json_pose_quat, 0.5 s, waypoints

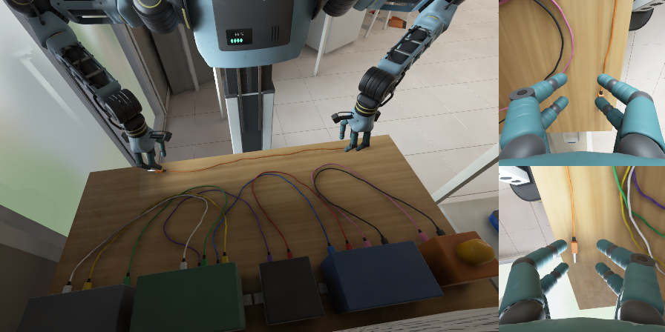R 248 -355 94, 0 1 -100, 99 -17 0, 37, tips 18 -27 131, 19 27 131, -19 27 131, -19 -27 131. L 277 293 96, 0 0 -100, -100 6 0, 38, tips 18 27 131, 19 -27 131, -19 -27 131, -19 27 131. Base. Camera 743 -87 674, -59 5 -81, 13 99 -4
{"right": {"position": [0.248, -0.355, 0.094], "rotation": [0.001, -0.765, -0.644, -0.002], "gripper": 0.037, "thumb": [0.018, -0.027, 0.131], "index": [0.019, 0.027, 0.131], "middle": [-0.019, 0.027, 0.131], "ring": [-0.019, -0.027, 0.131]}, "left": {"position": [0.277, 0.293, 0.096], "rotation": [0.003, -0.685, 0.728, 0.000], "gripper": 0.038, "thumb": [0.018, 0.027, 0.131], "index": [0.019, -0.027, 0.131], "middle": [-0.019, -0.027, 0.131], "ring": [-0.019, 0.027, 0.131]}, "base": [0.000, 0.000, 0.000]}

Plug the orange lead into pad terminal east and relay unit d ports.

{"right": {"position": [0.232, -0.348, 0.055], "rotation": [-0.002, -0.765, -0.644, 0.001], "ring": [-0.019, -0.028, 0.131]}, "left": {"position": [0.232, 0.349, 0.054], "rotation": [-0.001, -0.685, 0.728, 0.002]}}
